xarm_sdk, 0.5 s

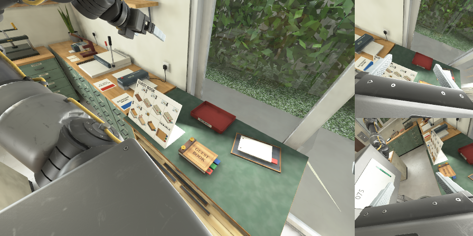R 344 -59 564, -24 86 -45, 96 13 -26, 110. L 397 564 625, 79 26 -56, 31 -95 0, 110. Base. Head 50 44. Camera 104 62 770, 46 54 -70, 76 -65 0
right.set_servo_cartesian([343.6, -59.2, 564.4, -150.3, -58.9, 71.9])
right.set_gripper_position(850)
left.set_servo_cartesian([397.3, 563.7, 625.4, -179.5, -56.0, 17.5])
left.set_gripper_position(850)
base.move(0.0, 0.0, 0.0)
head.move(49.5, 44.4)

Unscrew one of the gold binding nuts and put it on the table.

right.set_servo_cartesian([342.9, -57.9, 564.6, -150.4, -58.9, 72.0])
left.set_servo_cartesian([396.2, 564.4, 625.4, -179.6, -56.0, 17.6])
base.move(17.3, 2.5, 16.4)
